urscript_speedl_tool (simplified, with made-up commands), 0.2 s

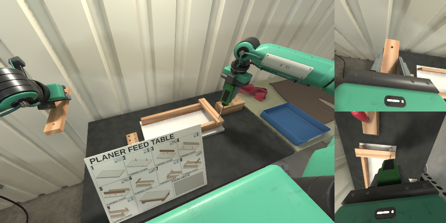R 300 390 516, 1 100 1, 58 0 -82, 42. L -412 323 394, -24 70 67, 94 0 34, 43. Base. Head -20 45. Camera 664, 0 70 71, 100 0 0

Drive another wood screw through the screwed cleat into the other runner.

right: speedl(in_tool([0.002, -0.002, 0.023, 0.00, 0.00, 0.00]), a=5)
right: rq_move(181)
left: speedl(in_tool([0.000, 0.000, 0.000, 0.00, 0.00, 0.00]), a=5)
left: rq_move(178)
set_base([0.000, 0.000, 0.00])
set_head([0.00, 0.00])
